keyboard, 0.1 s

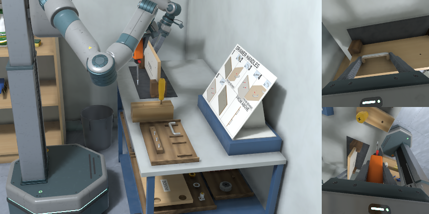R -91 605 1750, -19 87 46, -90 3 -43, 42. L -22 755 2234, -42 90 -9, 19 0 -98, 105. Base. Camera 902, 1 45 89, 100 -3 0

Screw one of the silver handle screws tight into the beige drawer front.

R> a1 f2 w24 e1 x10 L> x10
